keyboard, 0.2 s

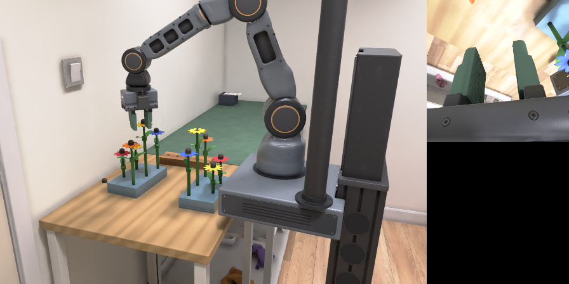R -213 288 1038, 0 100 3, 89 -1 45, 32. Base. Camera 544, 0 31 95, 100 -1 0

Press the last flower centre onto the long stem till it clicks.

> a46 f18 s1 q3 x1
